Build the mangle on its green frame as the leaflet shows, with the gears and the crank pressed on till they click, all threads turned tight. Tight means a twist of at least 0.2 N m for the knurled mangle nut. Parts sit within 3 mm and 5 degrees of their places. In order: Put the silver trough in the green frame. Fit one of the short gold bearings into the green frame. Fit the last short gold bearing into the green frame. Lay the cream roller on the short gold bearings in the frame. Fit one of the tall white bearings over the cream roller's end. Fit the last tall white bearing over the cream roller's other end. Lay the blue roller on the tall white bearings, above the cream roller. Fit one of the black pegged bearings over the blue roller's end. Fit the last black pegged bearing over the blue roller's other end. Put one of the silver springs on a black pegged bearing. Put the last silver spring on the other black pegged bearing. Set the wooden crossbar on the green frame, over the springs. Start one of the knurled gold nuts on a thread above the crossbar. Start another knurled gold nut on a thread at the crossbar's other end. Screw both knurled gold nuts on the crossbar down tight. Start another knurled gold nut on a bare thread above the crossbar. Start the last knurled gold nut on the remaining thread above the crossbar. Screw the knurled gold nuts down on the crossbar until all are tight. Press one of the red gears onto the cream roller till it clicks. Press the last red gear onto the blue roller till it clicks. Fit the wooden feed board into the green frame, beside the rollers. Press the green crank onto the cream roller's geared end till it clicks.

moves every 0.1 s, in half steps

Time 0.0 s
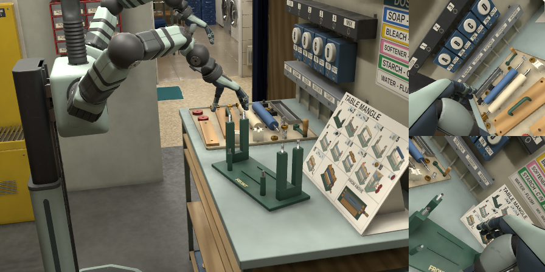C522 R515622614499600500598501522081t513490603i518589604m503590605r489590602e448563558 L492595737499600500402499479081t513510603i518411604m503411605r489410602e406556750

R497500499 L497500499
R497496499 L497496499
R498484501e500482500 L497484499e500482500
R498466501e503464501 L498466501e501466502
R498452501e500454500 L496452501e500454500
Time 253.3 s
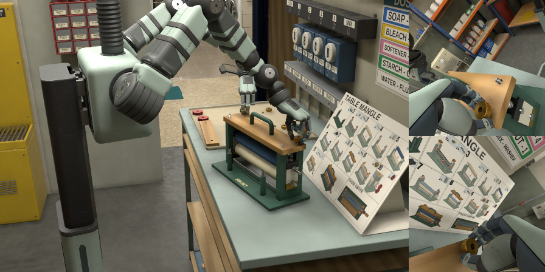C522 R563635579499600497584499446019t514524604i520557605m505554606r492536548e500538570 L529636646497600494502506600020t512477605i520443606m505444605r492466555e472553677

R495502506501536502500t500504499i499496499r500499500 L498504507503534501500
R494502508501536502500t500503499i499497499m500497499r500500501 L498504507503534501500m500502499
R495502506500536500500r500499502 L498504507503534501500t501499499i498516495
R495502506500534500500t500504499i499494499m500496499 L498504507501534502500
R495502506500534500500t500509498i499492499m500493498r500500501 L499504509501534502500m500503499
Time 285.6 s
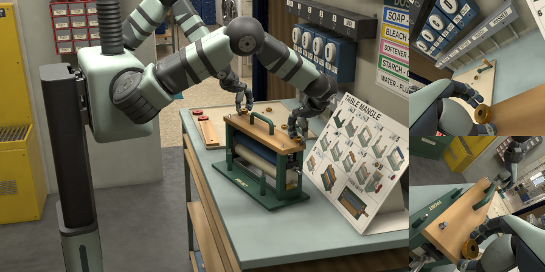C522 R564636579503600502458499591036t513515604i520564605m505564605r492534555e521552533 L528636646506600503442506418036t513485604i520437605m505436605r492466556e473536638

R498502501500466500500 L498502501500468500500
R498502501500476500500 L496502501500478500500
L496500501500490500500
hold
L497500499
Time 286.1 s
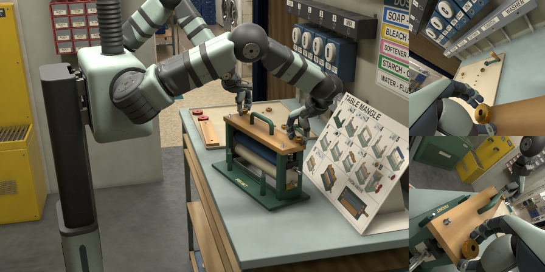C522 R564636579502600503446499584036t513515604i520564605m505564605r492534555e523556534 L528636646505600504454506411036t513485604i520437605m505436605r492466556e475538635

Rt500501500i500499500 Lt500499500m500501500
R497500499t500504500i500496500m500496500 L498502501t500495500i500504500m500505500
Ri500495500
Rt500504500i500495500m500496500 Lt500495500i500504500m500505500
Rt500504500i500495500m500496500 Lt500496500i500504500m500505500
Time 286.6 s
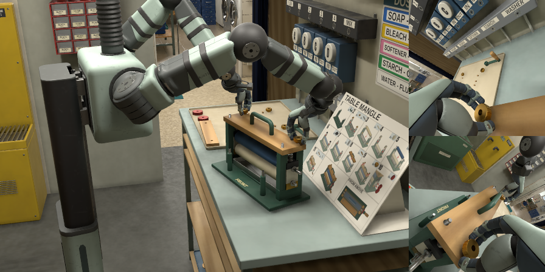C522 R564636579502600503446499584028t513519604i520559605m505560605r492534555e523555534 L528636646505600504454506411027t513480605i520440605m505441605r492466556e475538634

Rt500504500i500495500m500496500 Lt500496500i500504500m500505500
Rt500504500i500495500m500496500 Lt500496500i500504500m500505500
Rt500504500i499500500m500496500 Lt500501500i500504500
Rt500501500i499498500m501500500 Lt500497499i500501500m500502499
Rt501509498i499494499m500497499r500500499 Lt501489497i499504499m500505498r500500498
Rt501515495i499490497m500494497r500500497 Lt502480494i499507498m500508496
Lt502478493i499509497m500510496r500500497
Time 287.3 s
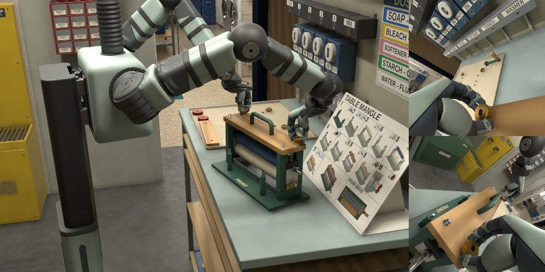C522 R564636579502600503446499584020t513523604i520556606m505556605r492534554e523555534 L528636646505600504454506412019t513477604i520445605m505445605r492466554e475538634

Rt501515496i499490497m500493498 Li499510497m500511496
R498500501500512500500r500500498 L498500501500512500500r500500498
R498500501500526500500r500500498 L500500500500526500500t502479493r500500498
R496500501500534500500r500500498 L500500500500534500500r500500498
R496502501500536500500 L498500501500536500500
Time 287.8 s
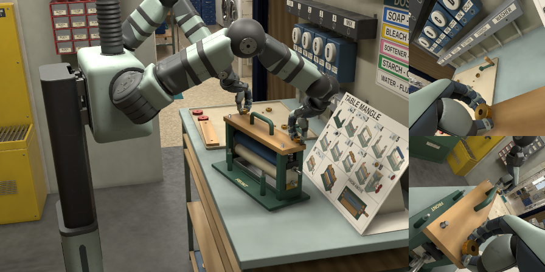C522 R564636579502600502460499592019t511523604i521555605m506556605r492534551e521552533 L528636646505600503441506420018t513477604i520445605m505446605r492466551e473536637

R498502501500534500500t504515496r500500498 L498500501502536499500r500500498
R498500501500534500500 L500500500502534499500
R497500499500536500500 L500500500500534500500
R497500499500536500500m499494498r500501499 L498500501500534500500t503479493r500499498
R497500499500534500500 L498500501500534500500
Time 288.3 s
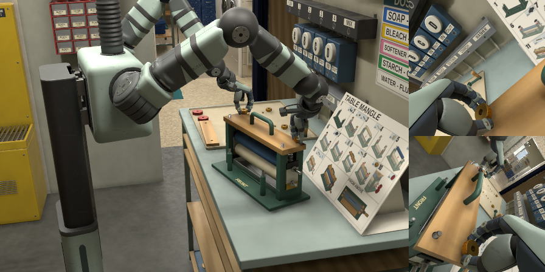C522 R564636579503600501492499600019t512523604i521555605m506555605r492534549e517546531 L528636646506600501418506443018t513477604i520445605m505446605r492466549e469533645

R497500499500534500500e484482490 L500500500500534500500e484500551
R498500501500536500500 L500500500499534498500
R496500501500536500500t504515496r500501499 L499500503499534498500m499509496r500499499
R496500499500534500500 L501500502502536499500
R497500499500534500500 L501500502502536499500
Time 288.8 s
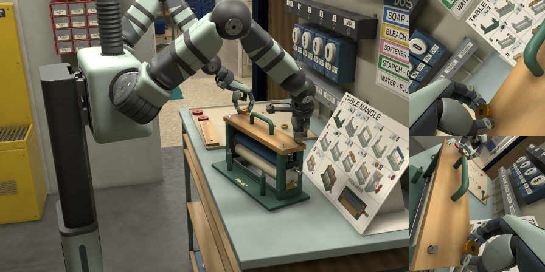C522 R564636579503600500524499597019t512524604i521555606m505555605r492536547e513541530 L528636646506600499404505472018t514477605i520445605m505447605r492464547e465533658

R496500501500534500500t505517495i498490497m500493497 L499500503500534500500
R496500501500536500500t505519494i498488497m500491497 L499500503500534500500
R496500501500536500500t505521492i498487496m500491496 L501500502500534500500t500478492
R496500499500534500500 L499500503500534500500
R496500501500534500500 L499500503500534500500
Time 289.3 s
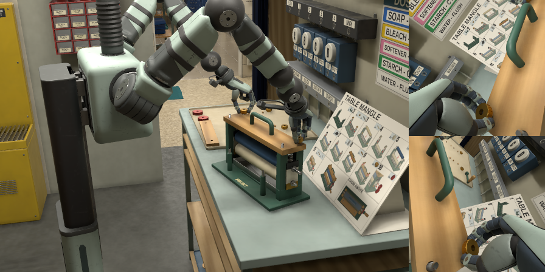C522 R564636579503600499552499586018t513524604i521555606m505555605r492536547e510537532 L528636646505600498400505501018t515477605i520445605m504448605r492464547e461536670

R496500501500534500500t504520493 L499502503500534500500
R496500501500536500500 L499502503500534500500t498479493
R496500501500536500500 L499502503500536500500
R496500501500534500500 L499502503500536500500
R496500501500534500500 L499502503500534500500
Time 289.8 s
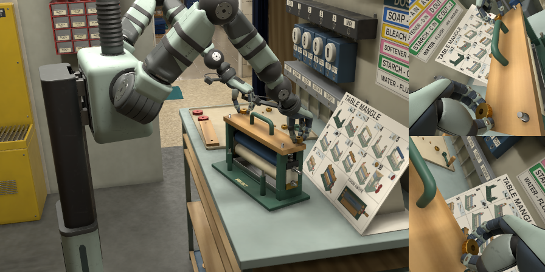C522 R564636579503600499578499562018t513524604i521555606m505555605r492536547e507534538 L529636645504600495407506536018t514477604i520445605m504447605r492464547e458540678

R496500501500536500500 L499502503501534502500
R496500501500536500500 L499502503501534502500
R496500501500534500500 L499502503500534500500
R496500501500534500500 L499502503500536500500
R496500501498536501500 L499502503503536501500
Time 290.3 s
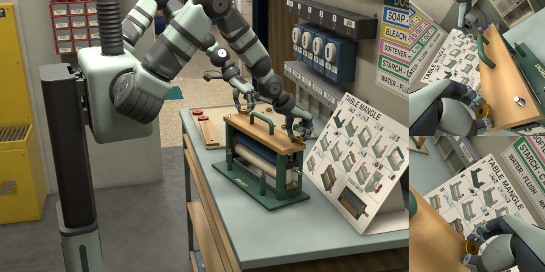C522 R564636579502600498594499534018t513524604i521555606m505555605r492536547e504532547 L529636645503600494423506563018t514476604i520445605m504447605r492464547e459543681

R496500501498536501500 L499502503503534501500
R496500501500536500500 L499502503500534500500
R496500501500536500500 L499502503500534500500t497480493i498511497m501508497
R496500501500534500500 L499502503501534502500
R496500501500534500500 L498502501501536502500
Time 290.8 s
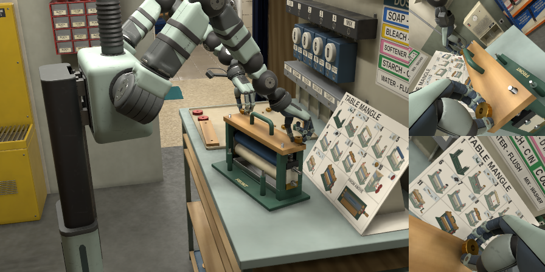C522 R564636579502600497600498502018t513524604i521555606m505555605r492536547e501533557 L529636646501600494447506584018t514476604i520444605m505446605r492464547e462546681

R496502501501536502500 L498504501501536502500
R496502501501536502500 L498504501501534502500
R496500501498536501500 L498504501501534502500
R496500501498536501500 L498504501501536502500
R496502501500536500500 L498504501503536501500
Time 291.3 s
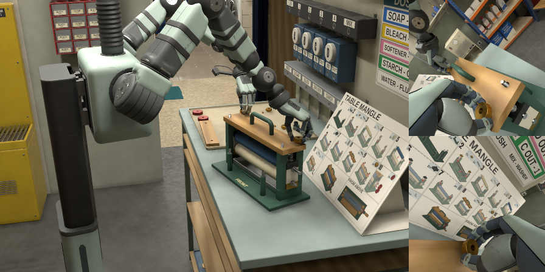C522 R564635579500600497595499469018t513525604i521555606m505555605r492536547e500535565 L529636646499600494477506597018t513476604i520444605m506446606r492464547e468550679

R496502501501534502500t505520493i497486495 L498502501503534501500
R496500501501534502500 L498504501501534502500
R496502501500536500500 L498504501501534502500
R496502501500536500500 L497504499501536502500
R497500503501536502500 L497504499503536501500
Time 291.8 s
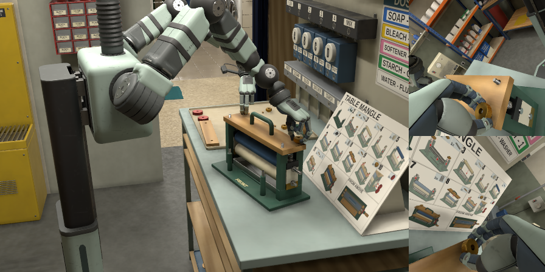C522 R563636579500600497580499440018t515524604i521556606m505555604r492536547e501539571 L529636646497600494509506599018t512476604i520444605m506446606r492464547e474554676

R497502503501536502500t502520493 L497504499503534501500
R496502501500534500500 L497504499501534502500
R496500501498534501500 L497504499501536502500
R496500501499534503500 L497504499503534501500t501481493i498511496m499510496
R496502501501524502500 L497502499503524501500
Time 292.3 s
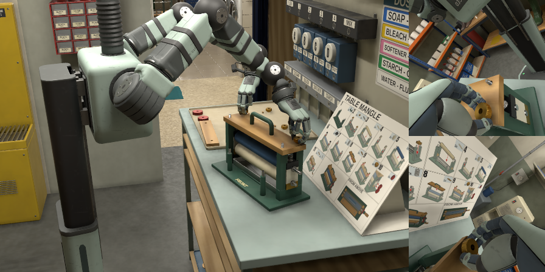C522 R564636579498600497557499418018t514525604i521556606m505555604r492536547e503545575 L529636646496600496539506592018t512476604i520445605m506446606r492464547e479559671

hold
hold
Rt501517494i498487496m500493498 Lt500484495i499510497m500508497
Rt500507498i499495499m500497499 Lt500493498i500504499m500504499
Rt500499500i499500500m500500499 Lt500501500i500499500m500499500
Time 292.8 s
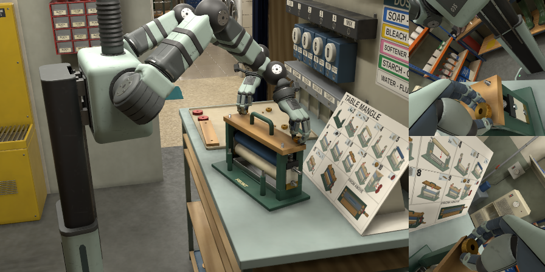C522 R563636579498600497553499415018t514525604i521556606m505555605r492536547e503546576 L529636646495600496544506590018t513476604i520444605m505446606r492464547e480560671

Ri500501500m500501500
Rt500499500 Li499499500m500499500
Rt500499500i500500499m500501500 Lt500501500
Rt500498500i500501500m500502500 Lt500502500i500498500m500498500
Rt500494500i499505500m500506500r500499502 Lt500506500i500494500m500493500r500501502
Rt499493500i499507499m500508500r500499504 Lt500507500i500493500m500490499r500501504
Rt499494500i499505499m500505500r500498505 L497502499i500495500m500494499r500502506
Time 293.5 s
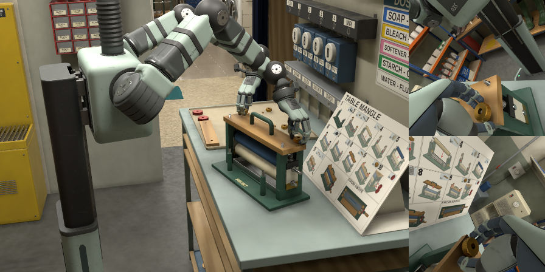C522 R563636580498600497554499416034t514517604i520564605m506564605r492535550e503546576 L529636646495600497543505590034t513483604i520436605m505436605r492465549e480560671

R499500498i500502499m500501500r500499505 Li500499500m500498500r500501505
Ri500499500r500499504 Lm500501500r500501504
Rt499499500r500500503 Lr500500503
R497502499500488500500 L497500499500488500500
R497500499500474500500 L497500499500474500500
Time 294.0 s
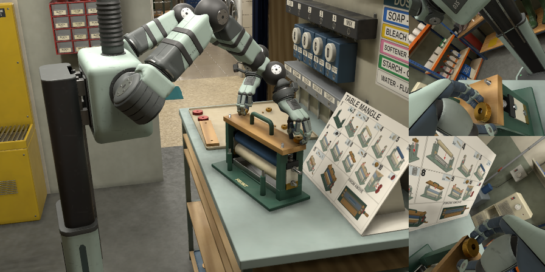C522 R563636579497600497559499419036t513515604i520564605m505564605r492534555e503545576 L529636646495600496538505592036t513485604i520436605m505436605r492466555e480559671

R497500499499466498500 L496500501500466500500
R497500499499464498500 L496500501500466500500
R497502499500466500500 L498502501499466498500
R497500499502466499500 L497502499499464498500
R497500499502464499500 L497500499500464500500e475484522
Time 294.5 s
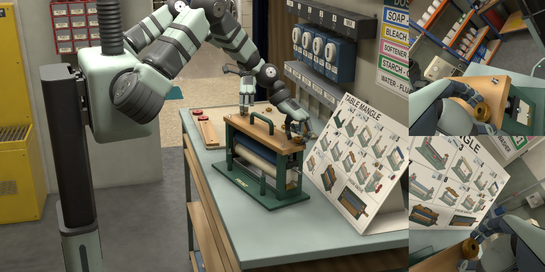C522 R563635579499600497581499442036t513515604i520564605m505564605r492534555e501540571 L529636646496600495506505600036t513485604i520436605m505436605r492466555e474554675

R497500499500464500500 L497500499500466500500
R497502497500466500500 L498500501500466500500
R497502499500466500500 L498500501500466500500
R499500498500466500500 L497500499499466498500
R499500496500464500500 L497500499499466498500
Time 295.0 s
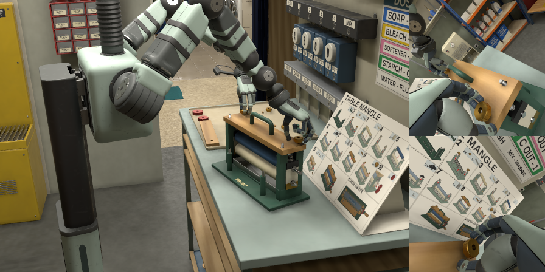C522 R563636579500600496595499468036t513515604i520564605m505564605r492534555e500535566 L529636646498600494478505597036t513485604i520436605m505436605r492466555e468550680

R497500497502464499500 L497502499500464500500
R497502499502466499500 L497500499500466500500
R499500498500466500500 L498500501500466500500
R499500498500466500500 L498500501500466500500
R497502499500466500500 L497502499500466500500
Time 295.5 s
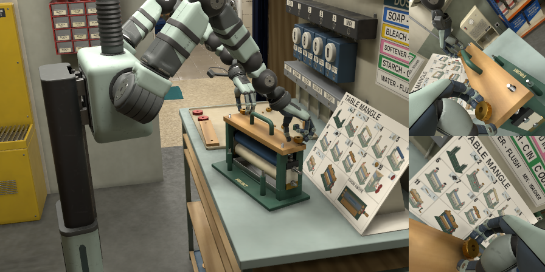C522 R563635579501600497600499503036t513515604i520564605m505564605r492534555e501532558 L529636646500600494446505584036t513485604i520436605m505436605r492466555e463547682

R497502499499464498500 L497502499499466498500
R497500499499464498500 L497500499499464498500
R499500498502466499500 L497500499500464500500
R499500498503466501500 L497500499500466500500
R499502496500464500500 L499500498500466500500
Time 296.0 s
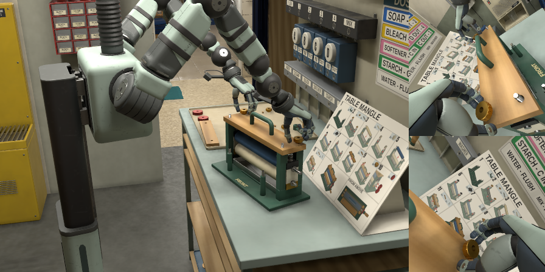C522 R563635579502600498594499535036t513515604i520564605m505564605r492534555e503532548 L529636646502600494421505562036t513485604i520436605m505436605r492466555e459543682

R499502498500464500500 L497500499500466500500
R497500499500466500500 L497502499500466500500
R497500499500466500500 L497500499499466498500
R497502499500464500500 L497500499499466498500
R497502499500464500500 L497500499500466500500
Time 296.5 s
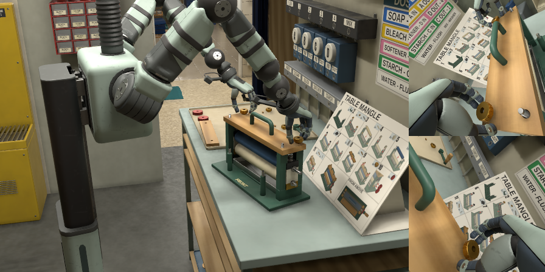C522 R563636579503600498577499564036t513515604i520564605m505564605r492534555e506533539 L529636646504600495406506534036t513485604i520436605m505436605r492466555e458540679

R499502496500466500500 L497502499500466500500
R499500498500466500500 L497502497500466500500
R497500499500464500500 L497500497500466500500
R497500499502464499500 L497500499500466500500
R497502499500466500500 L499500498500466500500
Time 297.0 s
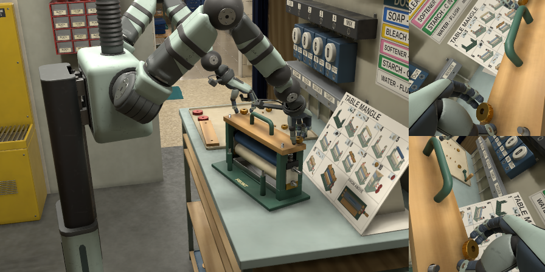C522 R563635579503600500552499585036t513515604i520564605m505564605r492534555e509536532 L529636646505600497400505502036t513485604i520436605m505436605r492466555e460536671

R499502498500466500500 L499500498500466500500
R500502500500466500500 L497502499500466500500
R498502501500464500500 L497502499499464498500
R498500501500464500500 L497500499499464498500
R497500499500466500500 L497500497500466500500
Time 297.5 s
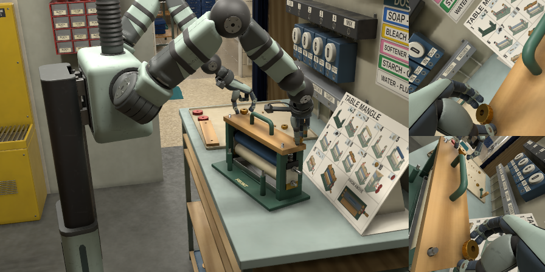C522 R563636579503600500522499598036t513515604i520564605m505564605r492534555e513540530 L529636646506600499405506470036t513485604i520436605m505436605r492466555e465533659

R497500499500466500500 L497500499500466500500
R497502499500466500500 L499502498500466500500
R498502501500466500500 L499502498500466500500
R498502501500464500500 L497502499500466500500
R498500501500464500500 L496502499500464500500
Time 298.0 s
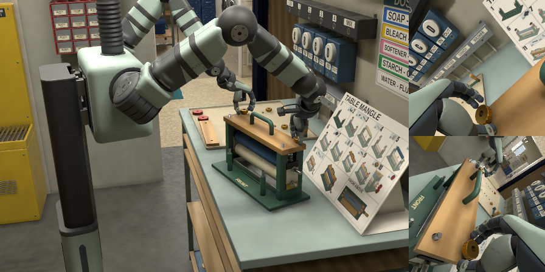C522 R564636579503600501490499599036t513515604i520564605m505564605r492534555e517545531 L529636646506600501419506442036t513485604i520436605m505436605r492466555e469533647

R498502501500466500500 L496502499500464500500
R498502501500466500500 L497502499500466500500
R498500501500466500500 L497502499500466500500
R498500501500466500500 L497502499500466500500
R497502499500464500500 L497502499500466500500
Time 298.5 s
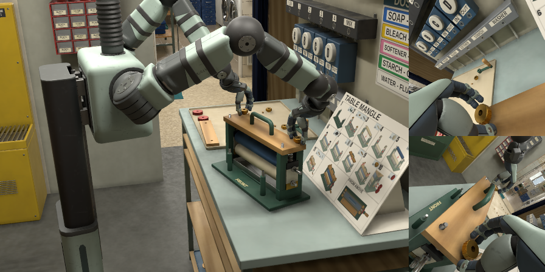C522 R564635579502600502459499591036t513515604i520564605m505564605r492534555e521551532 L528636646505600504442506419036t513485604i520436605m505436605r492466555e473536638

R498502501500466500500 L498502501500466500500
R498502501500478500500 L498502501500478500500
R498500501500490500500 L497500499500492500500
hold
L496500501
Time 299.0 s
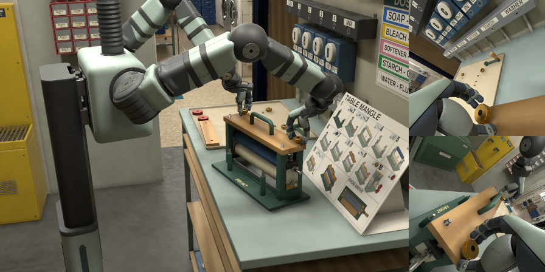C522 R564635579502600503446499584036t513515604i520564605m505564605r492534555e523556534 L529636646505600504453506412036t513485604i520436605m505436605r492466555e475538634

Rt500501500 Lt500499500i500501500m500501500
Rt500504500i500496500m500496500 Lt500496500i500505500m500504500
Rt500505500 Lt500495500m500505500
Ri500496500m500495500 Li500505500m500505500
Rt500504500i500496500m500495500 Lt500496500i500505500m500505500
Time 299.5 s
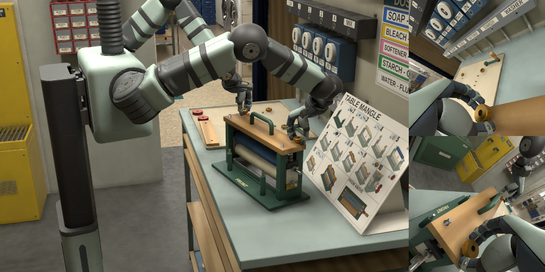C522 R564636579502600503446499584027t513519604i520559605m505559605r492534555e523556534 L529636646505600504453506412027t513481604i520442605m505442605r492466555e475538634

Rt500504500i500496500m500496500 Lt500496500i500505500m500505500
Rt500504500i500496500m500498500 Lt500496500i500505500m500505500
Rt500504500i500496500m500501500 Lt500499500i500501500m501500500
Rt500502500i499500500m500499500 Lt500494499i499504499m500502499
Rt501509497i499496499m500494498r500500499 Lt501486496i499507498m500506497r500500498
Rt501515495i499493498m499492497r500500497 Lt502479493i499511496m499510496
Lr500500497
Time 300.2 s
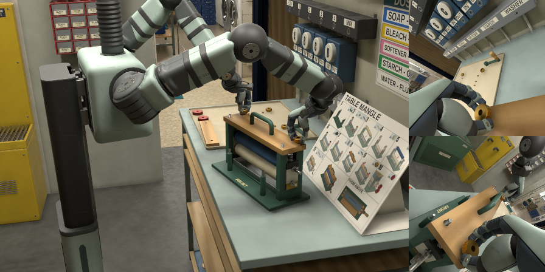C522 R564636579502600503446499584020t513524604i520556605m505556605r492534553e523556534 L528636646505600504453506412019t513477604i520445605m505445605r492466553e475538634

R496500501500502500500t501514496i499492498m500492498 Lt502480493i498512496m500510496
R496500501500512500500r500500498 L498500501500510500500r500500498
R496500501500526500500m500493498r500500498 L498500501500524500500r500500498
R496500501500534500500t502515496r500500498 L498500501499532498500r500500498
R496500501500536500500 L498500501499534498500
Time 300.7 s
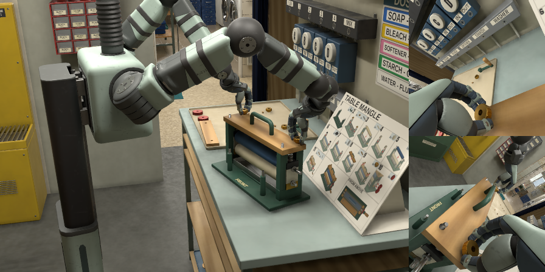C522 R564636579502600502464499593019t512523604i520555605m505556605r492534550e521552533 L528636646506600503439506421019t512477604i520445605m505445605r492466550e473536637

R497500499500534500500t503516495r500500498 L498500501500536500500t503480493r500500498
R497500499500534500500i499492498m500493497 L498500501500536500500e488492541
R498502501500536500500t503517495m500492497r500501498 L498500501500534500500
R496502501499536498500 L498500501500534500500m499509497r500499499
R496500499499534498500e484480490 L498500501500534500500
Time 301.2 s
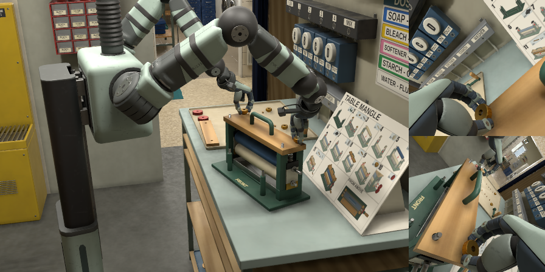C522 R564636579503600501495499600019t512524604i520555605m505556605r492535548e517546531 L528636646506600501416505445019t513477604i520446605m505446605r492466548e470534647

R497500499500534500500t503518494i498491497r500501499 L499500503500534500500
R497502499500536500500t504520494i498490497m500490497 L499500503500534500500r500499499
R498500501500536500500t504520493 L499500503500534500500
R498500501500536500500m499490496r500501499 L499500503500534500500
R496502501500534500500 L499500503500534500500
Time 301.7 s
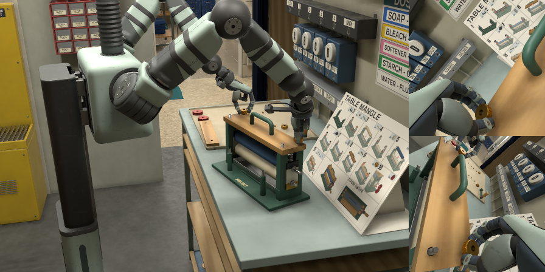C522 R564636579503600501528499596019t512524604i520555605m505556605r492536547e513541530 L528636646505600499403505474018t515477604i520446605m504447605r492464547e465534659

R496502499500534500500 L499500503501534497500t499479493r500499499
R497500499500534500500 L499500503501536497500
R497500499500536500500 L499500503500536500500
R498502501500536500500 L499500504501534502500
R498502501500534500500 L499500504500534500500
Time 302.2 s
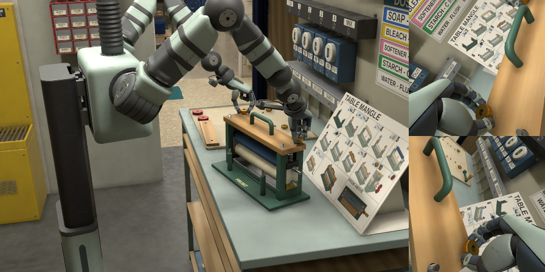C522 R563636579503600500557498582019t513525604i520556605m504556605r492536546e510537532 L529636645505600497400505507018t515477604i520445605m504447605r492463546e461536670

R496500499500534500500 L497502505500534500500
R496500501500536500500 L499502504500534500500
R496502501498536501500 L499502504501534502500
R498502501498534501500 L497502505501534502500t498479493
R498502501500534500500 L497502505500534500500
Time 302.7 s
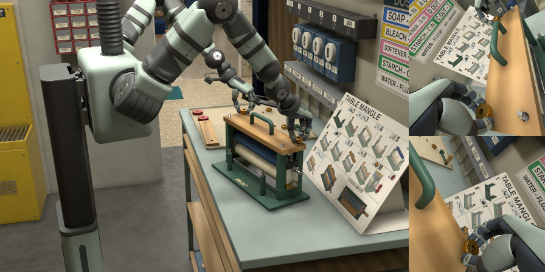C522 R563636579502600499580499560018t513525604i520556605m504556605r492536546e507534538 L529636645503600495408505538018t515477604i520445605m504447605r492463546e458540678

R496500499500536500500 L497502505500536500500
R496502499500536500500t502518494i499488496 L499502504502536499500
R496502501500534500500 L499502504503534501500t497480493
R496502501500534500500 L499502504501534502500
R496502501498536501500 L499502504501534502500
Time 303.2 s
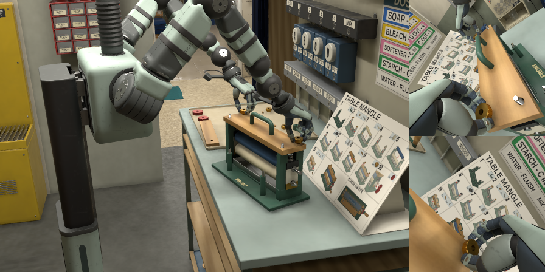C522 R563636579502600498594498534018t512525604i521556605m504556605r492536546e504532547 L529636645502600495423505563018t514477604i520445605m504447605r492463546e459543681

R496502501498536501500 L497502505500534500500
R496502501500534500500 L499504504500534500500
R496502501500534500500 L499504504501534502500
R496502501500536500500 L499502504503534501500
R496502501501536502500 L499504504503534501500
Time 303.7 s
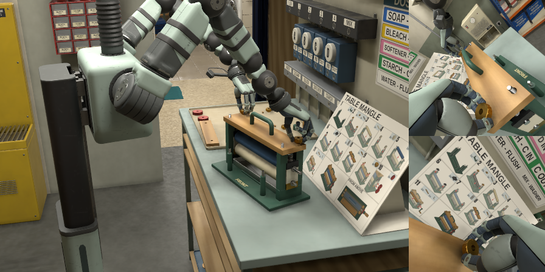C522 R563636579502600497600498498018t512525604i521556605m505556605r492536546e501533557 L529636645500600494449505586018t513476604i520445605m504446605r492463546e462546681

R496502499501536502500 L499504504501534502500
R496502499498534501500 L499504504501534502500
R496502501498534501500 L499504503501536502500
R496502501501536502500 L499504503503536501500
R496502501501536502500 L499504503503534501500
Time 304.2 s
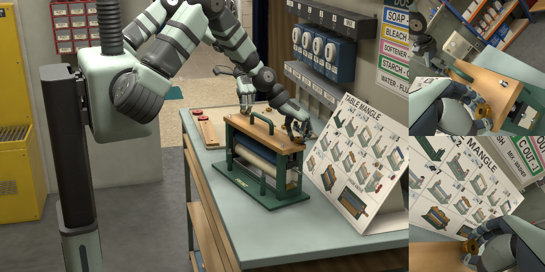C522 R563636579500600497594499466018t513525604i521556605m505556605r492536546e500535565 L529636645498600494480505598018t513476604i520444605m504446605r492463546e468550679

R496502501498534501500 L499504503501534502500
R496502501498534501500 L499504503501534502500
R496504501501536502500 L499504503501534502500
R496504499501536502500 L499504503503534501500t498482494
R496502499501534502500 L499504503503534501500
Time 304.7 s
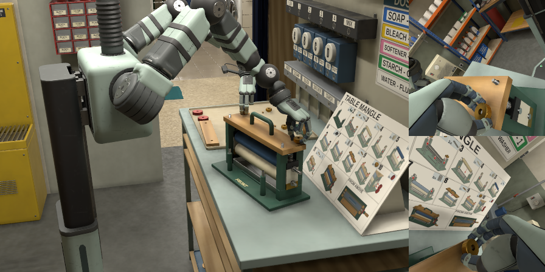C522 R564636579500600497580499440018t513525604i521556605m505555605r492536546e501539571 L529636646497600495508505600018t512476604i520444605m504446605r492463546e474554676

R496502501501534502500t503518494i497487496 L498504501503536501500
R496504501501536502500 L498504501501536502500
R496504501498536501500 L500504500501534502500
R496504501498534501500 L500504500503534501500t501482494i498513496
R496504501501522502500 L498504501502524499500
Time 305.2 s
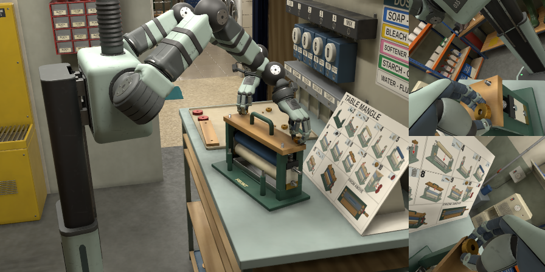C522 R564636579499600497555498416018t514525604i520556605m504555605r492536546e503545576 L529636646495600497541505591018t511476604i520445605m504445605r492463546e479559671

Rm501492497
R496502499501502502500
hold
Rt501516495i498489497m500493498 Lt502484495i498511497m500509497
Rt500507498i499495499m500497499 Lt501493498i499505499m500504499
Rt499500500i500501500m499500500 Lt500501500i500499500m500499500
R496504501t500499500
Rm500501500
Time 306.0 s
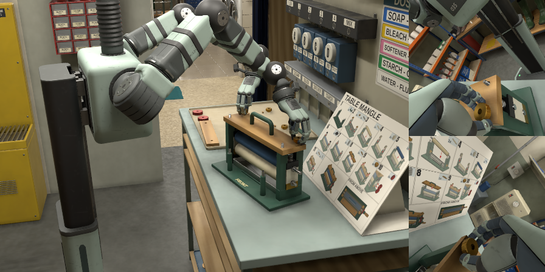C522 R563636579498600497553499415021t514523604i521558606m505556605r492536546e503546576 L529636646495600496543505590022t511477604i520443606m504443605r492463546e480559671

Rt500499500i499500500 Lt500501500i500500499m500500499
Rt500498500i500502500m500502500 Lt500503500i500498500m500498500
Rt500493500i500506500m500506500r500499502 Lt500507500i500494500m500494500r500501502
Rt499493500i500507499m500508499r500498505 Lt501507500i499493500m501492500r500501504
Rt499494500i499504500m500506500r500498506 L497500499i500496500m501495500r500501504
Ri499500500m500502500r500498505 Li500499500r500501505
